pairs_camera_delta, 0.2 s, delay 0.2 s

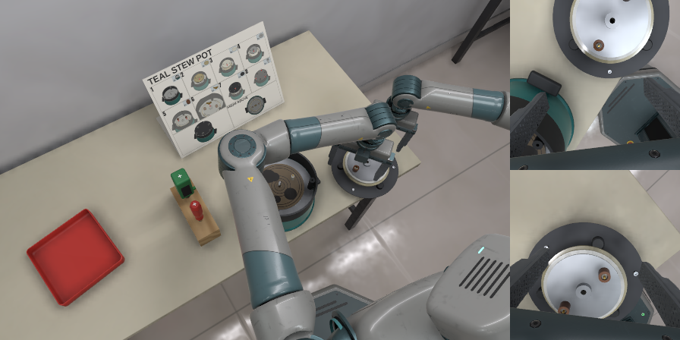R 395 -95 1296, 0 42 91, 93 34 -16, 121. L 289 -6 1189, 0 42 91, 93 34 -15, 128. Base. Camera 1227, 0 -42 -91

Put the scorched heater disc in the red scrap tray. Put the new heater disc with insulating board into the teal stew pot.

R: position x=-22 y=+22 z=-46 rotation rx=+0.0 ry=-15.4 rz=-32.7 grip=+7 | L: position x=-110 y=-4 z=-47 rotation rx=-0.5 ry=-11.5 rz=-24.4 | base forward=+0 left=+0 turn_left=+0.0
